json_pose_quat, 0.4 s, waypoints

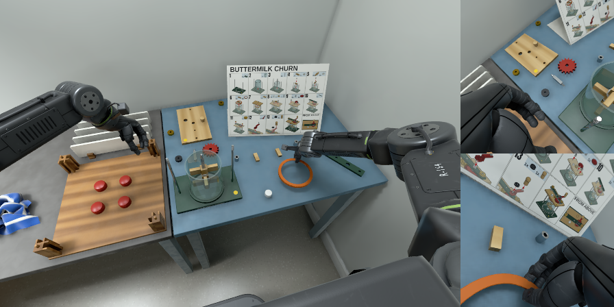R 560 -406 44, -7 5 -100, 84 -53 -9, 5, tips 13 29 105, 21 46 106, 6 47 105, -8 35 48, -18 34 44. L 582 132 253, -44 -17 -88, -88 25 39, 32, tips 13 -16 104, 20 -62 105, 5 -61 106, -8 -34 55, -18 -32 50. Base. Camera 128 -20 738, 60 -15 -79, -25 -97 0
{"right": {"position": [0.560, -0.406, 0.044], "rotation": [0.038, -0.876, -0.481, 0.022], "gripper": 0.005, "thumb": [0.013, 0.029, 0.105], "index": [0.021, 0.046, 0.106], "middle": [0.006, 0.047, 0.105], "ring": [-0.008, 0.035, 0.048], "little": [-0.018, 0.034, 0.044]}, "left": {"position": [0.582, 0.132, 0.253], "rotation": [0.232, 0.606, -0.757, -0.074], "gripper": 0.032, "thumb": [0.013, -0.016, 0.104], "index": [0.020, -0.062, 0.105], "middle": [0.005, -0.061, 0.106], "ring": [-0.008, -0.034, 0.055], "little": [-0.018, -0.032, 0.050]}, "base": [0.000, 0.000, 0.000]}

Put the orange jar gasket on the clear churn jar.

{"right": {"position": [0.562, -0.395, 0.065], "rotation": [0.037, -0.871, -0.489, 0.021], "gripper": 0.000, "thumb": [0.015, 0.042, 0.101], "index": [0.019, 0.040, 0.104], "middle": [0.005, 0.042, 0.103], "little": [-0.018, 0.035, 0.043]}, "left": {"position": [0.559, 0.132, 0.253], "thumb": [0.013, -0.017, 0.104], "middle": [0.005, -0.062, 0.105], "ring": [-0.008, -0.034, 0.054]}}
